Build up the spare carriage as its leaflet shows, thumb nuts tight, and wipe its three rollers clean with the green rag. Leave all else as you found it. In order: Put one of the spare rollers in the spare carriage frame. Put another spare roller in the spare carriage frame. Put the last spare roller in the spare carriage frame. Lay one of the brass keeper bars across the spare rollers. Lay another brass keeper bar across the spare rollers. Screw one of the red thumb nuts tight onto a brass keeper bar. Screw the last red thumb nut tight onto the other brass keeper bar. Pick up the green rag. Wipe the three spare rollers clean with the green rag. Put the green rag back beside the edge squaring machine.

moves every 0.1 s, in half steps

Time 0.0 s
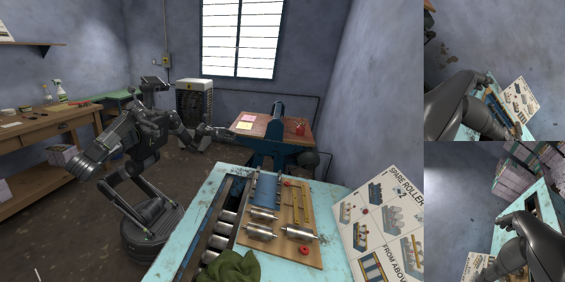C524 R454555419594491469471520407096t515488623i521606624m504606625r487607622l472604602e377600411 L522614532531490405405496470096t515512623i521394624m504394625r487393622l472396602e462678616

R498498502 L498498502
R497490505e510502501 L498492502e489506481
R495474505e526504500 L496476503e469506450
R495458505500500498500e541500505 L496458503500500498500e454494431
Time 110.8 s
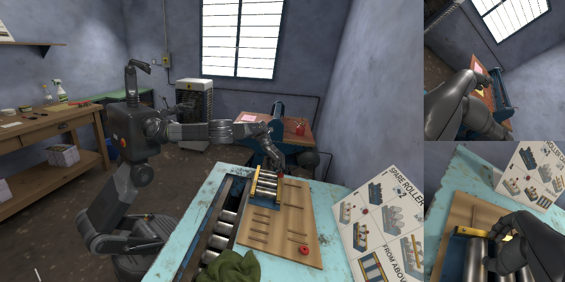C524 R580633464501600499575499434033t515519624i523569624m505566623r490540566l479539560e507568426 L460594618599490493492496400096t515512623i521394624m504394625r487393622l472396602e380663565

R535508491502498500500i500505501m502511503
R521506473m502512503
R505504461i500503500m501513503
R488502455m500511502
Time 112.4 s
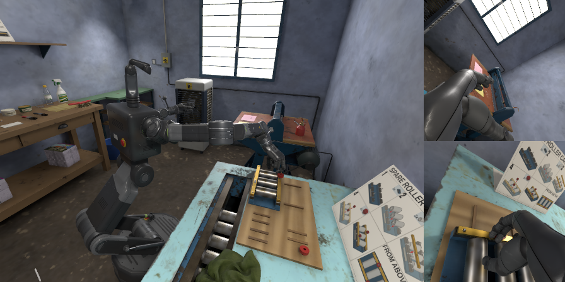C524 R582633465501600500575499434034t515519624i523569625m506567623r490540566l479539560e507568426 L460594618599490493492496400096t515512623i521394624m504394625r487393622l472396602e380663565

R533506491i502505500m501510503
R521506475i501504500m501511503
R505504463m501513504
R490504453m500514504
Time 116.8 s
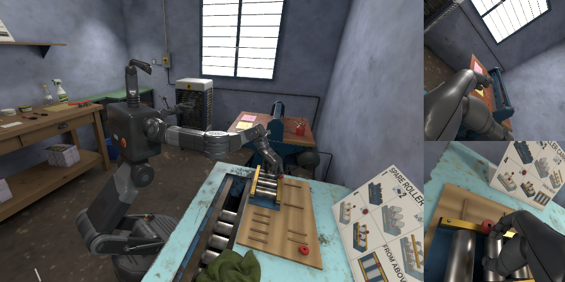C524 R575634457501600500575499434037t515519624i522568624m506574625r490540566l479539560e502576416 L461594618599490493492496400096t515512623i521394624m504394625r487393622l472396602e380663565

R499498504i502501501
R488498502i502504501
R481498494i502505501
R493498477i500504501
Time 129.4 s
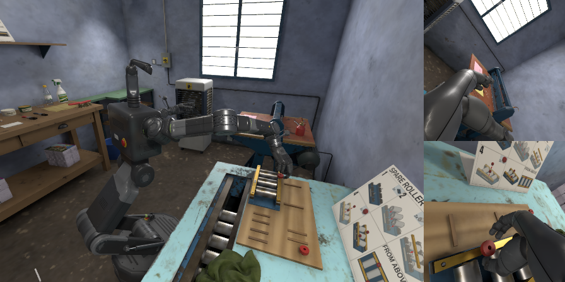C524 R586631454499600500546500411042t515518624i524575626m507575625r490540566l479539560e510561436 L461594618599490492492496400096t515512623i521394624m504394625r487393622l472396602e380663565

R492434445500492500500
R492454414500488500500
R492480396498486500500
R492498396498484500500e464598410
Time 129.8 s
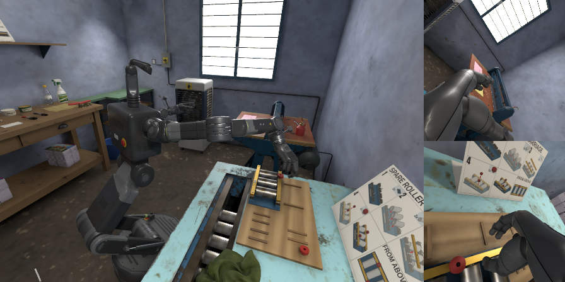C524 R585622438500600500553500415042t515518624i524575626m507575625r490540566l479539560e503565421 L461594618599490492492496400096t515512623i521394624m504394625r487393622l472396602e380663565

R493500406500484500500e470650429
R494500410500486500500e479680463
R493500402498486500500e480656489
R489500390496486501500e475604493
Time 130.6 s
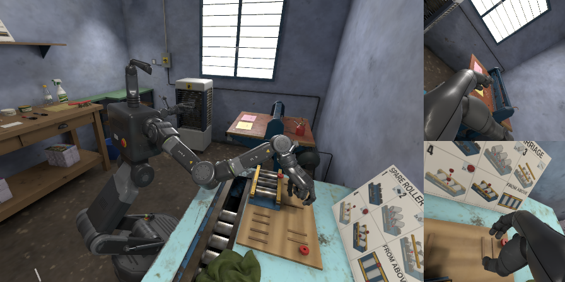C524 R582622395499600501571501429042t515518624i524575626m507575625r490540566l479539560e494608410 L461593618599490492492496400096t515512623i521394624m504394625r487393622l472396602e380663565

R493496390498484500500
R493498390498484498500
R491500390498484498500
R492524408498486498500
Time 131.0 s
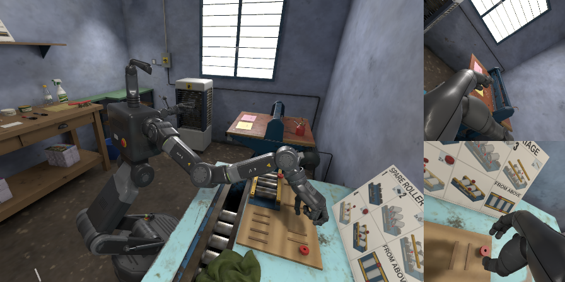C524 R580623372499600501579501438042t515518624i524575626m507575625r490540566l479539560e493606409 L461593618599490492492496400096t515512623i521394624m504394625r487393622l472396602e380663565

R496554442496492499500
R498568470
R499558490
R498534498
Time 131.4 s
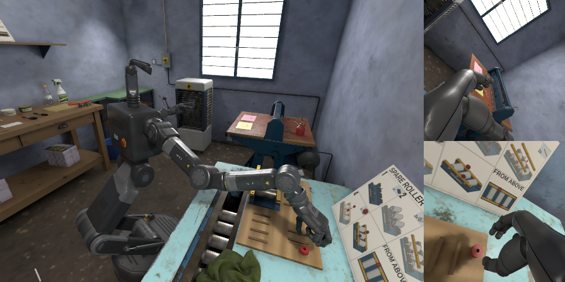C524 R580635363500600500581500441042t515518624i524575626m507575625r490540566l479539560e492609409 L461593618599490492492496400096t515512623i521394624m504394625r487393622l472396602e380663565

R498512502
hold
hold
hold
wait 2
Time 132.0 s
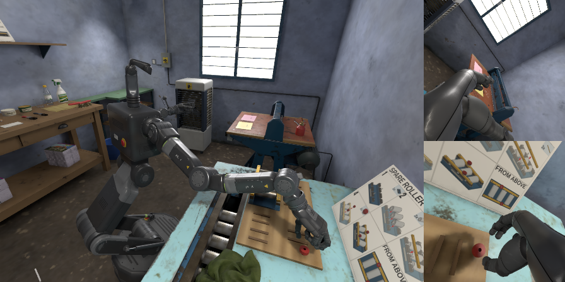C524 R580637363500600499581500441042t515518624i524575626m507575625r490540566l479539560e492610409 L461593618599490492492496400096t515512623i521394624m504394625r487393622l472396602e380663565

R501496504
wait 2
R499498504
hold
R498502502
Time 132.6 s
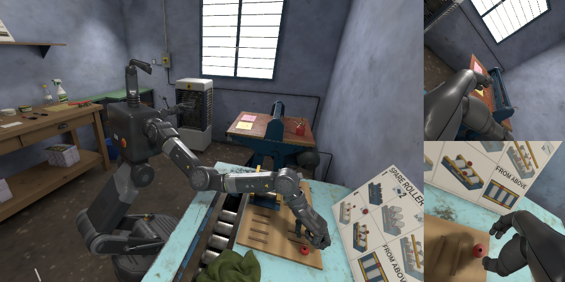C524 R580637363500600499581500441042t515518624i524575626m507575625r490540566l479539560e492610409 L461593618599490492492496400096t515512623i521394624m504394625r487393622l472396602e380663565

R498514502500498500500
R498526502
R498530502
R498528502
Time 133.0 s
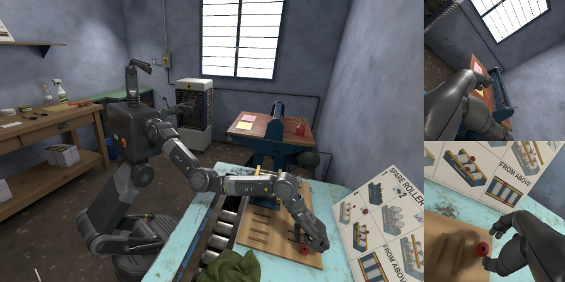C524 R580642363500600499581500442042t515518624i524575626m507575625r490540566l479539560e491612410 L461593618599490492492496400096t515512623i521394624m504394625r487393622l472396602e380663565

R498526502
R498524502
R498524502
R499522504
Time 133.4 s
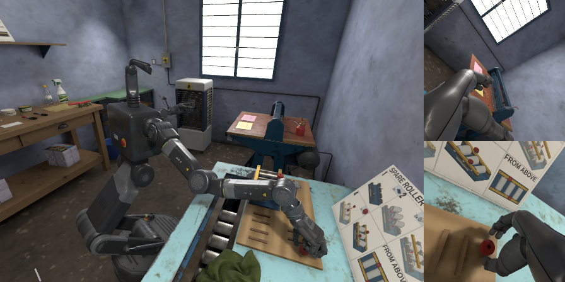C524 R580648363500600499581500442042t515518624i524575626m507575625r490540566l479539560e491615410 L461593618599490492492496400096t515512623i521394624m504394625r487393622l472396602e380663565

R499512504
hold
hold
Rt500504500i500496500m499497500
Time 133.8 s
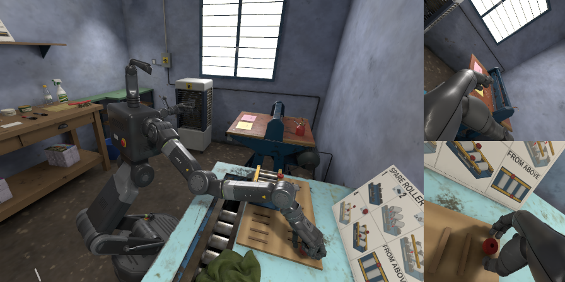C524 R580650363500600500581500442042t515518624i524575626m507575625r490540566l479539560e490615410 L461593618599490492492496400096t515512623i521394624m504394625r487393622l472396602e380663565

Rt500505500i500494500m499495500
Rt500505500i500494500
Rt500504500i500494500m500496500
Rt500504500i500494500m500496500
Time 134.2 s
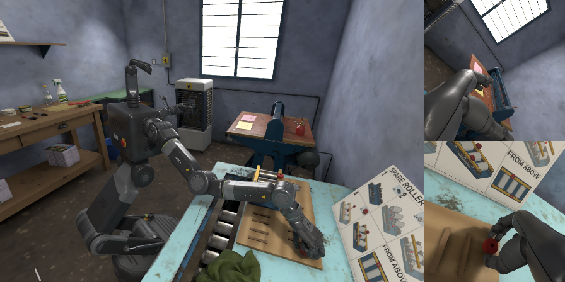C524 R580650363500600500581500442031t515524624i524568626m506570625r490540566l479539560e490615410 L461593618599490492492496400096t515512623i521394624m504394625r487393622l472396602e380663565

Rt500504500i500494500m500496500
Rt500504500i500494500m500496500
Rt500499500i500499500m500496501
Rm500496500
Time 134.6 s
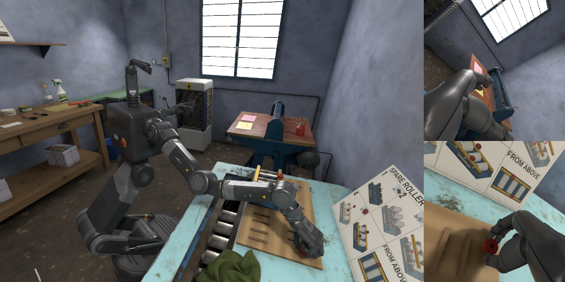C524 R580649363500600499581500442025t514524625i524565626m506565626r490540566l479539560e490615410 L461593618599490492492496400096t515512623i521394624m504394625r487393622l472396602e380663565

Rt501500500i499500499m500495500
Rm500494500
Rt501506499i499496499m500499499
Rt500511498i499494499m500498499r500500498l500501498
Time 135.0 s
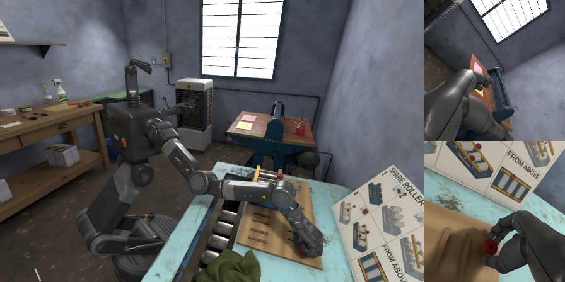C524 R580649363500600500581500442024t515524625i523564625m506562626r490540566l479539560e490615410 L461593618599490492492496400096t515512623i521394624m504394625r487393622l472396602e380663565

Rt500514497i499493499m500498498r500500497l501500497
Rt500510498i500495499r500500497l501500497
Rt501509498i500494498r500500497l501501497
Rr500500497l501500498
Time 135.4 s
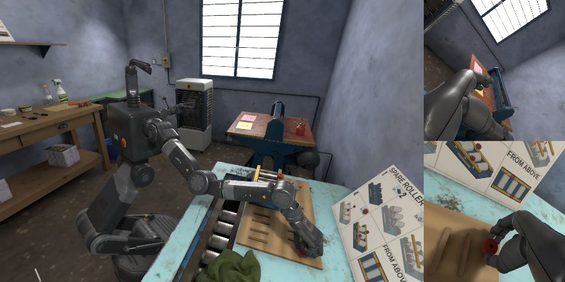C524 R580649363500600500581500442022t514526624i524563626m506562625r490540562l479540556e490615410 L461593618599490492492496400096t515512623i521394624m504394625r487393622l472396602e380663565

Rt502509498r500500497l500500498
Rr500500497l500500498
R500492502
R500472502r500501498l500501498
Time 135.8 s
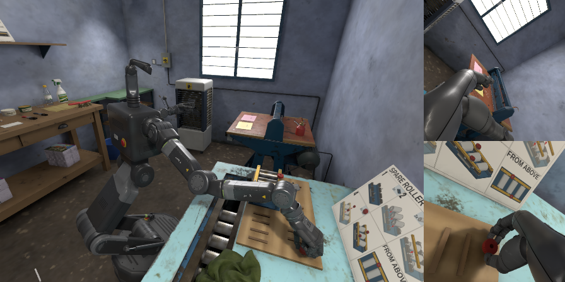C524 R580649363500600500581500442022t514526624i525564625m506562625r490540559l479540554e490615410 L461593618599490492492496400096t515512623i521394624m504394625r487393622l472396602e380663565

R498444502
R499412504
R495398511500498500500t503508498r499501499l500501499e510454486
R490408534500488500500
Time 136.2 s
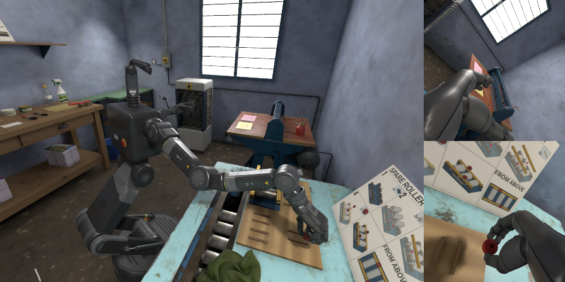C524 R580631365500600499582500443022t515526624i525564625m506562625r490541558l478541552e492609409 L461594618599490492492496400096t515512623i521394624m504394625r487393622l472396602e380663565

R480436561500478502500
R471466587500470502500t502509498r500501499
R465488602500464502500t501511498i498493498m500497499l500500499
R464498610502460500500t501512498i498492498r500501499
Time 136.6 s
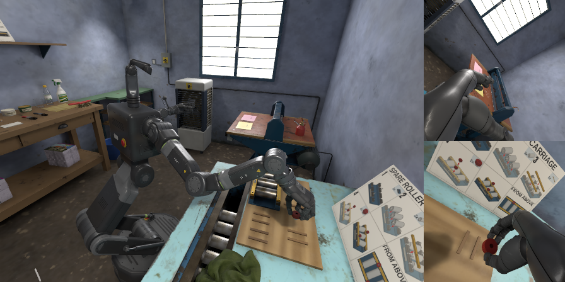C524 R575625380500600499591500459022t515526624i524564625m506562625r490542557l478542551e488616409 L461593618599490492492496400096t515512623i521394624m504394625r487393622l472396602e380663565

R465498614502458500500m500496499r500501499
R465498612502458502500t502512497
R464498610500458502500e482530504
R465498612500458502500m500496498
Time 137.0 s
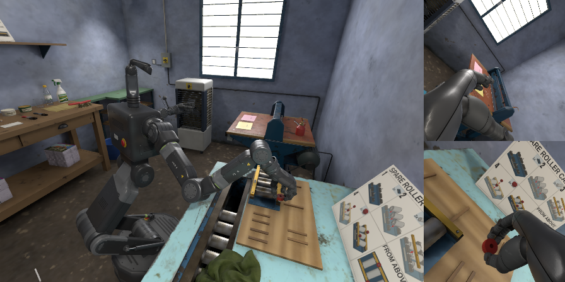C524 R567625405500600498600500491021t515526624i524564626m506562625r490543556l478541551e484625411 L461594618599490492492496400096t515512623i521394624m504394625r487393622l472396602e380663565

R465498612502460502500
R465498612502460502500
R465498612502458502500
R465498612502458502500
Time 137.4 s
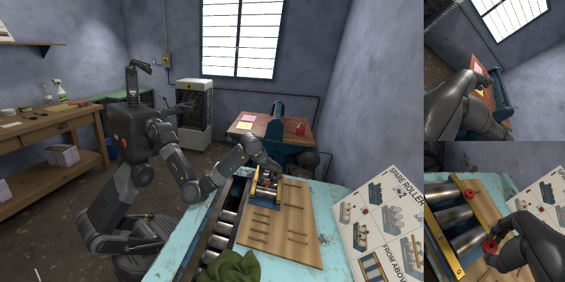C524 R560625428500600499598500520021t515526624i524564626m506562625r490543556l478541551e482630413 L461593618599490492492496400096t515512623i521394624m504394625r487393622l472396602e380663565

R466498608502460502500
R470502593502466502500
R478510574502472500500
R486522544502484500500
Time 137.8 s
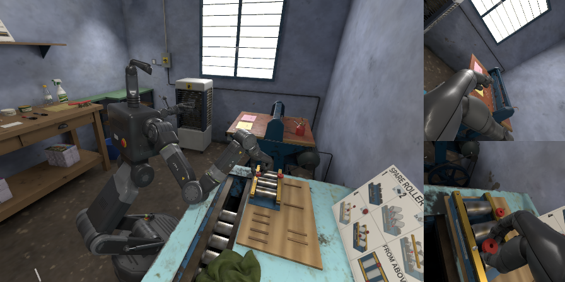C524 R554626445500600499591500542021t515526624i524564626m506562625r490543556l478541551e483632415 L461594618599490492492496400096t515512623i521394624m504394625r487393622l472396602e380663565

R493528521t502511498m500497499
R497518508t502508498i499493498m500498499
hold
R500498502
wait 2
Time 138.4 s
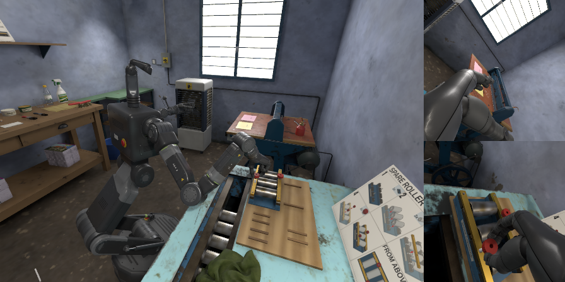C524 R554630446500600500591500542022t515526624i524564626m506562625r490543556l478541551e481634416 L461593618599490492492496400096t515512623i521394624m504394625r487393622l472396602e380663565

hold
Re494488485
Re486474468
Re482466460
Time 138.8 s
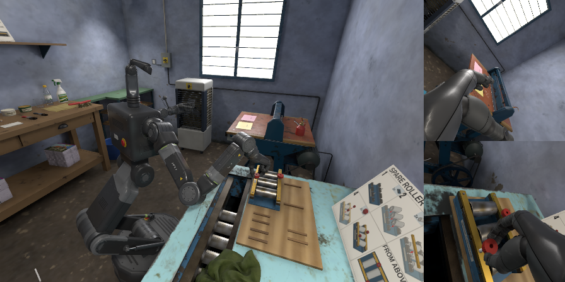C524 R554630446500600500591500542022t515526624i524564626m506562625r490543556l478541551e480632413 L461593618599490492492496400096t515512623i521394624m504394625r487393622l472396602e380663565

Re484464460
Re485464462
Re485464466
Rm500499500e486462468
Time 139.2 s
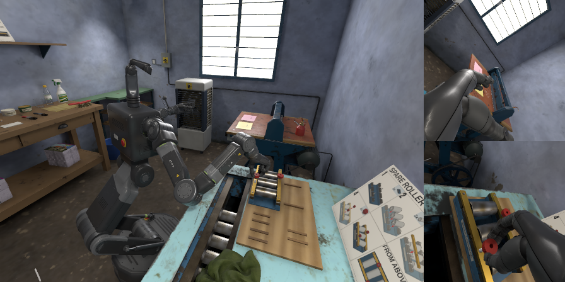C524 R554630446500600500591500542022t515526624i524564626m506562625r490543556l478541551e476624405 L461593618599490492492496400096t515512623i521394624m504394625r487393622l472396602e380663565

hold
Re497486490
hold
hold
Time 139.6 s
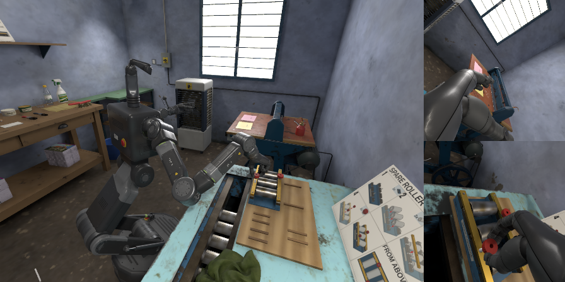C524 R554630446500600500591500542022t515526624i524564626m506562625r490543556l478541551e475620402 L461593618599490492492496400096t515512623i521394624m504394625r487393622l472396602e380663565

hold
R498504500500498500500
R496512501
R498514500
R498514502
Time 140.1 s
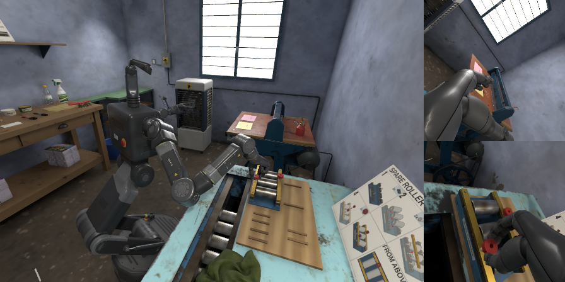C524 R553632446500600500590500543022t515526624i524564626m506562625r490543556l478541551e474622402 L461593618599490492492496400096t515512623i521394624m504394625r487393622l472396602e380663565

R500512502
R498512502
hold
hold
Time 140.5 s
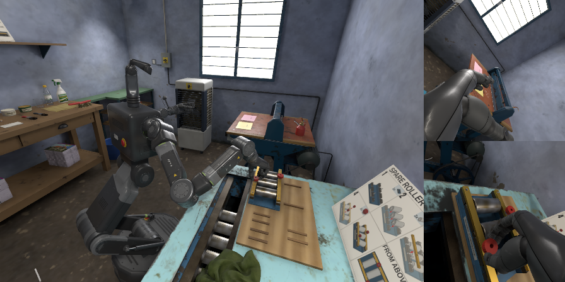C524 R553634446500600500590500543022t515526624i524564626m506562625r490543556l478541551e473623402 L461593618599490492492496400096t515512623i521394624m504394625r487393622l472396602e380663565

hold
R500500500500516500500
R500500500500532500500
R498498502500538500500
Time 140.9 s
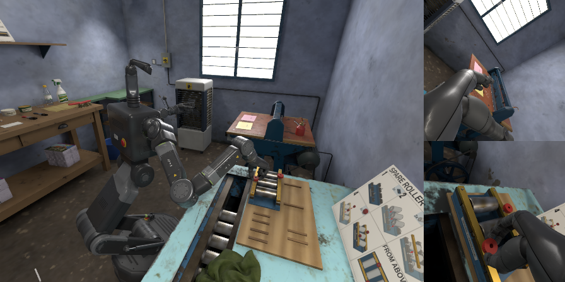C524 R553634446500600500594500533022t515526624i524563626m506562625r490543556l478541551e473623402 L461593618599490492492496400096t515512623i521394624m504394625r487393622l472396602e380663565

R500498502500538500500
R500498500500538500500
R498498500500538500500
R498498500498538500500
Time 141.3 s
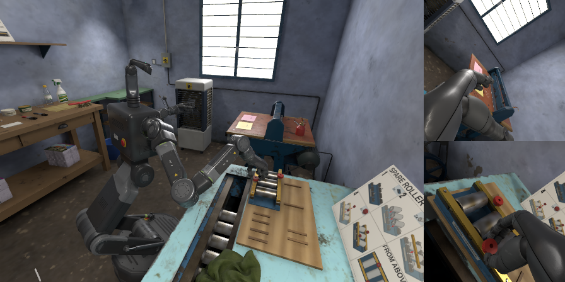C524 R553634446500600501600500506022t515526624i524563626m506562625r490543556l478541551e474623402 L461593618599490492492496400096t515512623i521394624m504394625r487393622l472396602e380663565

R500498502498538500500
R500498502498540500500
R498498500500540500500e516482500
R498498500500538500500
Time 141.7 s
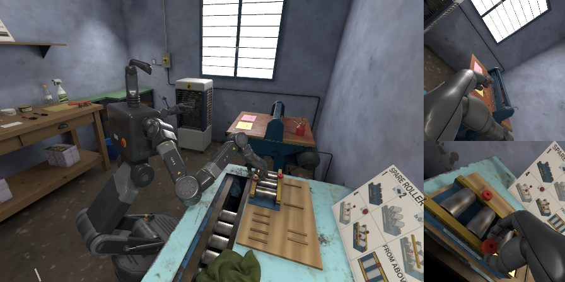C524 R553634446500600500598500478022t514526624i524563625m506562625r490543556l478541551e477620403 L461593618599490492492496400096t515512623i521394624m504394625r487393622l472396602e380663565

R498498500500538500500
R498498502498538500500
R498498502498538500500
R500498500500538500500
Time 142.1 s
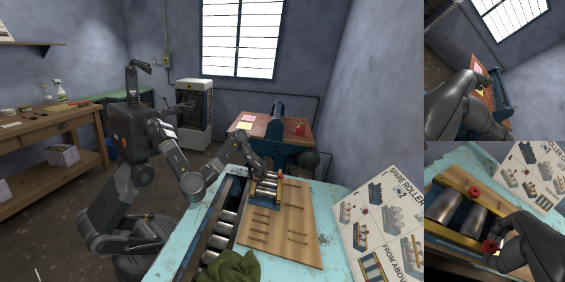C524 R553634446501600500588499452022t514526624i524563625m506562625r490543556l478541551e482616404 L461593618599490492492496400096t515512623i521394624m504394625r487393622l472396602e380663565

R500498500500538500500
R498498502500538502500e527470506
R498498502500536500500t502507499i499495499e525462503
R498500500500522500500t501502500i500498500
